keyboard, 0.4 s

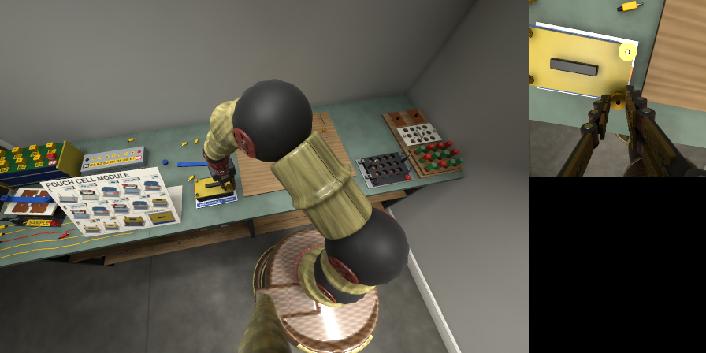R -159 830 372, 0 100 0, 91 0 41, 22. Camera 942, 0 89 45, 100 0 0

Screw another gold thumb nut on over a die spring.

> f3 x6
